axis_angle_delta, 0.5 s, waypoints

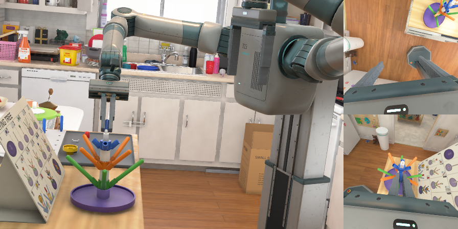R 620 -33 1105, 22 67 -71, 95 -32 0, 12. L 402 380 1343, 0 0 -100, 0 -100 0, 128. Camera 1136 1488 1519, -43 -88 -22, -90 42 9

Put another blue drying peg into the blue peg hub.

right position: 0.0 0.1 -0.1; rotation: -0.76 0.58 -0.29 0.6; gripper: 2.7
left position: 0.1 0.0 0.0
